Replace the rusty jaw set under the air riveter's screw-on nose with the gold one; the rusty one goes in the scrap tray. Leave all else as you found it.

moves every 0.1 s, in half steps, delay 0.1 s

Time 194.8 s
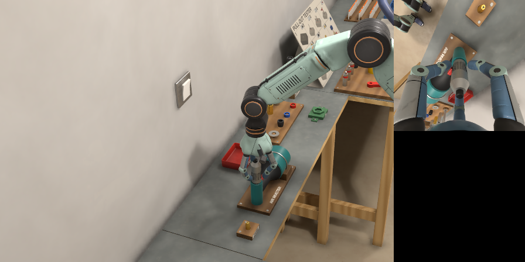C533 R528759586500600500416500555037t500474647i523514646m477514646e598647569

R500500500498610500500
R500500500500610502500
R500500500500610502500
R500500500500612502500
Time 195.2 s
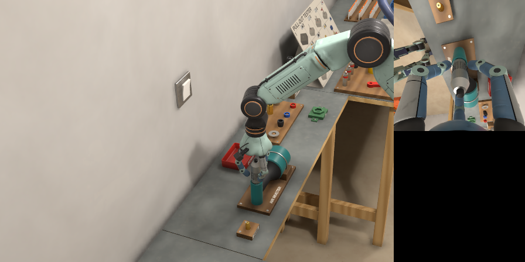C533 R528759586500600500484500599037t500474647i523514646m477514646e598647569

R500502500500610500500
R500500500500608500500
R500500500500610502500
R500500500500610502500
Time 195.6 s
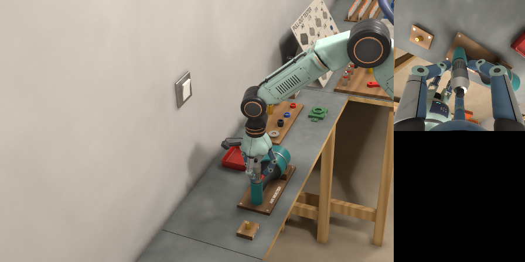C533 R527759586500600500561500579037t500474647i523514646m477514646e598648569

R500500500498612501500
R500500500498608500500
R500500500500592500500
R500500500500568500500
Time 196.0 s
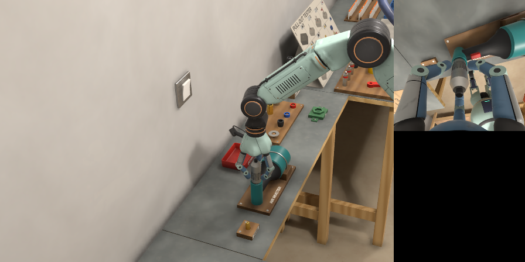C533 R528759586500600500599500513037t500474647i523514646m477514646e598648569

R500500500500538500500
R500500500500514500500
hold
hold
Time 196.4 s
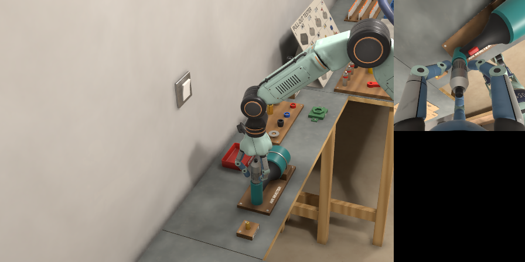C533 R528759586500600500600500495037t500474647i523514646m477514646e598648569

R500500500500498500500t500505500i497498501m503498501
hold
Rt500506500i496497500m504498500
R500500500500498500500t500506500i495497500m505497500
